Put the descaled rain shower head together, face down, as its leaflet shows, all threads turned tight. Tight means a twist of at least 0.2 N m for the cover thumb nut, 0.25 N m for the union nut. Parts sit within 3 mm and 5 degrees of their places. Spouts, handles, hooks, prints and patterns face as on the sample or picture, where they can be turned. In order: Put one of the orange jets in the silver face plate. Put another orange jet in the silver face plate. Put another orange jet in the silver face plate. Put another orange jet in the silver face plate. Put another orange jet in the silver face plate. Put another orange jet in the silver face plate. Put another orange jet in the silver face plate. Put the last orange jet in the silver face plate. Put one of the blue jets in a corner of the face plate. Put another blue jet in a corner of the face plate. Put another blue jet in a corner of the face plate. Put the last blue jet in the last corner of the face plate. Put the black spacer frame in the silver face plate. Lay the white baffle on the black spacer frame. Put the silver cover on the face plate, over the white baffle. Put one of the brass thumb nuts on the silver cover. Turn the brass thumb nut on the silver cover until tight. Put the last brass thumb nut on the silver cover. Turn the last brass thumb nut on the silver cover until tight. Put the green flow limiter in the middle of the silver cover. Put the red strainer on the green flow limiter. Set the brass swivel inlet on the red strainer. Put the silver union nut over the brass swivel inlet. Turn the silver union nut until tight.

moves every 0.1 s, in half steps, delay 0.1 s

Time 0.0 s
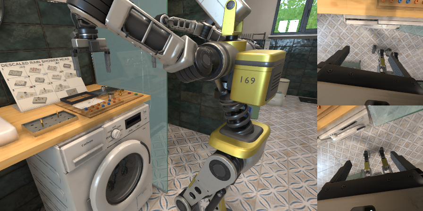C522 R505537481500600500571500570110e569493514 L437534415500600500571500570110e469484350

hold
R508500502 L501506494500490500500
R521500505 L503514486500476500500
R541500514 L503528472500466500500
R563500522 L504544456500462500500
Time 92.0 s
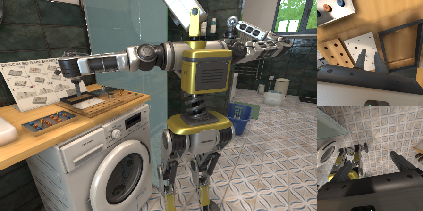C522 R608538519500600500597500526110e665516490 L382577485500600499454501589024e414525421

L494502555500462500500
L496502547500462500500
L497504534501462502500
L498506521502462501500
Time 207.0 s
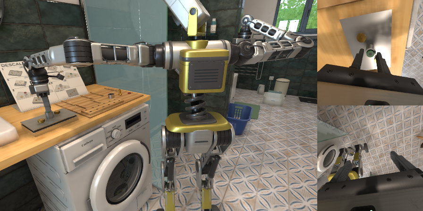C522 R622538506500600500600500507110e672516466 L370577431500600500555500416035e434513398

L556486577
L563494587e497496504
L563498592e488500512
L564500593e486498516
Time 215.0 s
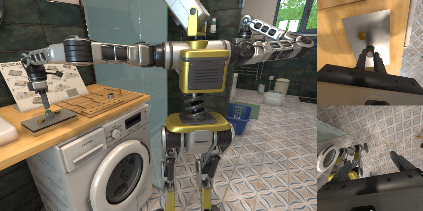C522 R622538506500600500600500507110e672516466 L370575430500600500555500416021e434512398

L500520500
L500518500
L500516500
L500512500
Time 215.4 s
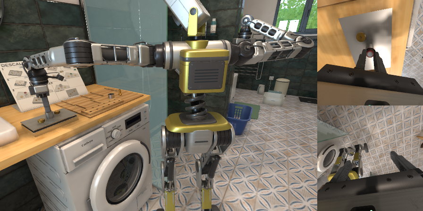C522 R622538506500600500600500507110e672516466 L370579430500600500555500416021e434514398

hold
hold
L500500500
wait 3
L500500500500500500510
hold
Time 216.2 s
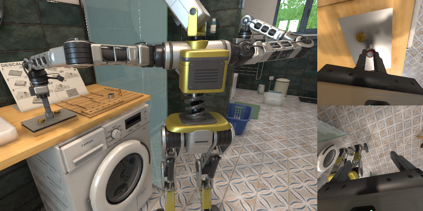C522 R622538506500600500600500507110e672516466 L370580430500600500555500416021e434514398

hold
hold
L500496500
L502486504
L511476517
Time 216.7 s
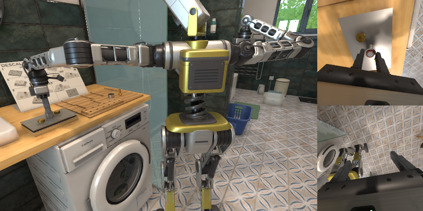C522 R622538506500600500600500507110e672516466 L370579430500600500555500416031e434513398

L529476546
L544482572
L552490588
L557498592
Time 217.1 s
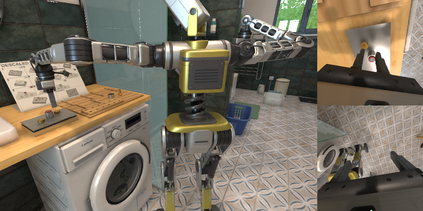C522 R622538506500600500600500507110e672516466 L377575441500600500555500416031e434511398

L558500594
L558500596
L558500594
L558500594
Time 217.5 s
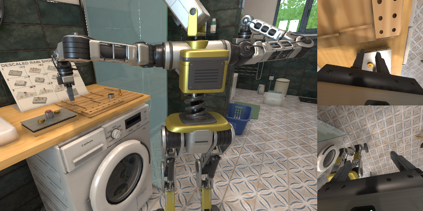C522 R622538506500600500600500507110e672516466 L389574461500600500555500416031e429509404

L558500594e467510545
L558500594e465516551
L556500595
L558500594
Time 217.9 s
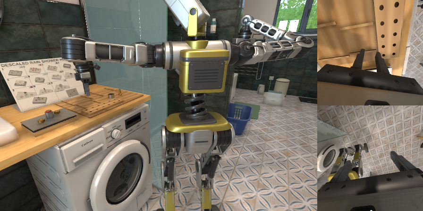C522 R622538506500600500600500507110e672516466 L400574479500600500555500416031e424511411

L558500594
L558500594
L558502594
L558502594
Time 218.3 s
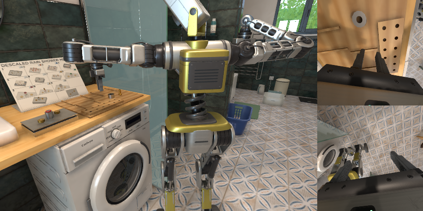C522 R622538506500600500600500507110e672516466 L412574499500600500555500416031e416515427

L556500595
L554502592
L551510586
L544518572
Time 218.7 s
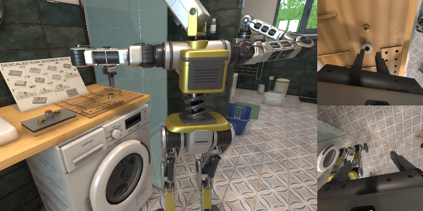C522 R622538506500600500600500507110e672516466 L425575521500600500555500416031e413522453

L529524546
L513524522
L504514507
hold
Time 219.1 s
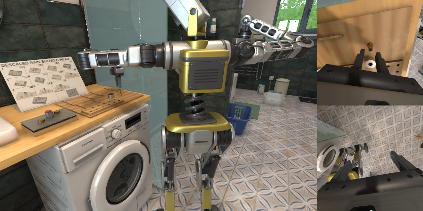C522 R622538506500600500600500507110e672516466 L431580530500600500555500416031e414525460

hold
L500506500
L502516499
L502528499
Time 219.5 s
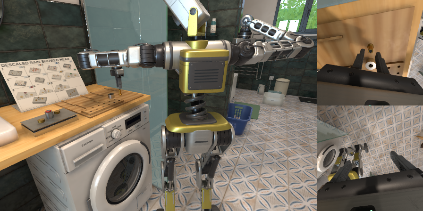C522 R622538506500600500600500507110e672516466 L431581530500600500555500416031e414525460

L502534499
L500530500
L500520500
L500510500
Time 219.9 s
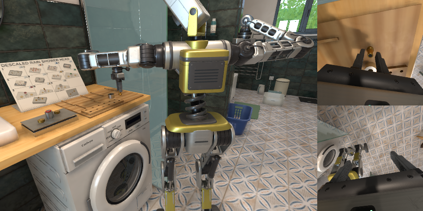C522 R622538506500600500600500507110e672516466 L431587530500600500555500416031e414527460

hold
hold
L500500500500500500469
hold
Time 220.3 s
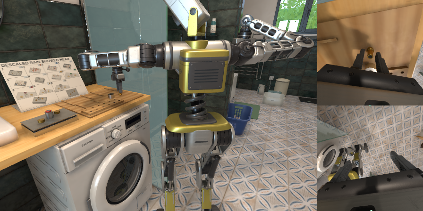C522 R622538506500600500600500507110e672516466 L431588530500600500555500416015e414527460

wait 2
L500498500
L500484500
L500466500
L498440496
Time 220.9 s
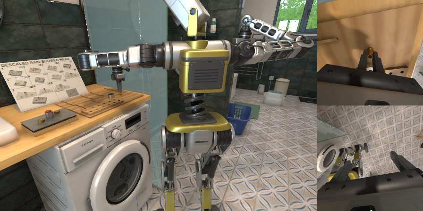C522 R622538506500600500600500507110e672516466 L431586530500600500555500416015e414526460

L492422488
L477424462
L460442437
L450466417
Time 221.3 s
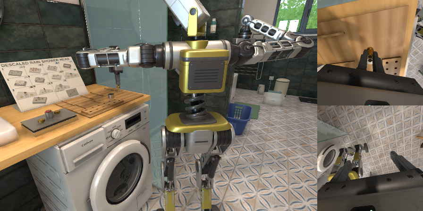C522 R622538506500600500600500507110e672516466 L429572527500600500555500416015e413523456

L447486410
L443498408e510478399
L442500406
L443500408
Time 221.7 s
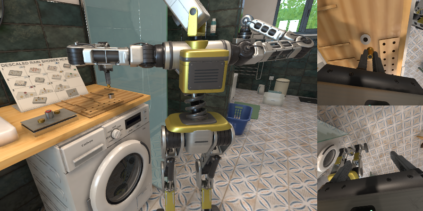C522 R622538506500600500600500507110e672516466 L418568508500600500555500416015e414517436

L443498408
L443498408
L443498408e534490430
L443498408e535496436
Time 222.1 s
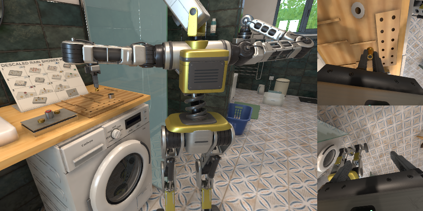C522 R622538506500600500600500507110e672516466 L404568486500600500555500416015e422513414

L443498408e536494442
L443498408e532496453
L443498408
L443500408
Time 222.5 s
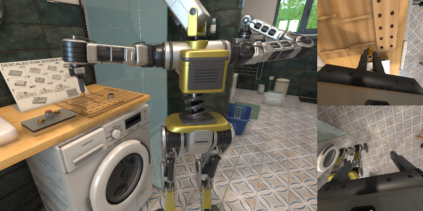C522 R622538506500600500600500507110e672516466 L392567466500600500555500416015e430512403

L443498408
L443498408
L443498408
L446498413
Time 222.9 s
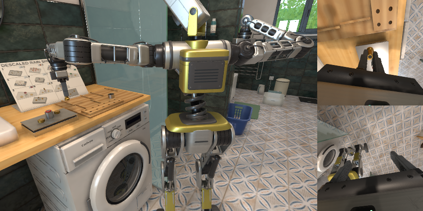C522 R622538506500600500600500507110e672516466 L381567448500600500555500416015e433511398

L452498421
L464500440
L475500463
L488500484
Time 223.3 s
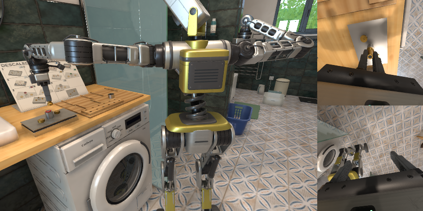C522 R622538505500600500600500507110e672516466 L371567431500600500555500416015e434512397

hold
hold
hold
L500508500
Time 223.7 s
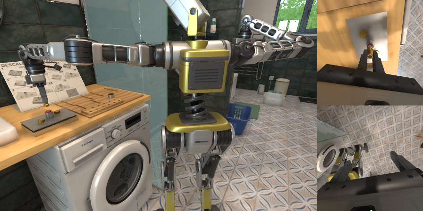C522 R622538506500600500600500507110e672516466 L370567430500600500555500416015e434512397

L500516500
L501522502
L501524502
L500522500
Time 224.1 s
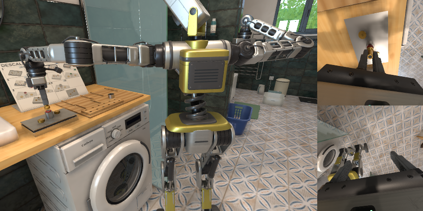C522 R622538506500600500600500507110e672516466 L370571430500600500555500416015e434513397

L500518500
L500518500
L500518500
L500512500
